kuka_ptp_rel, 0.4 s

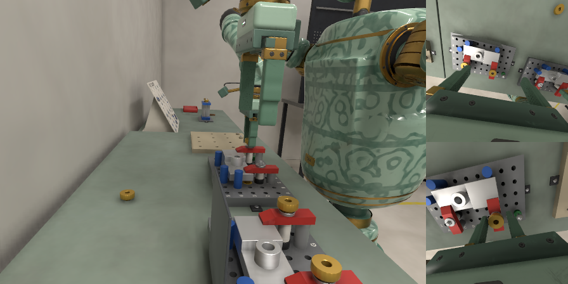R joints 122 11 -117 123 119 -70 121, 329 -27 84, 0 0 -100, 4 -100 0, 40. L joints 118 69 -93 113 149 -127 90, 420 343 224, 0 -1 -100, 0 -100 1, 110. Torso joints 308. Base. Camera 514 703 269, -10 -96 -25, -99 9 6

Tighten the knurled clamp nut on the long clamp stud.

R: PTP_REL {A1 -6.69, A2 2.81, A3 5.96, A4 0.08, A5 -0.69, A6 -9.37, A7 -43.38}
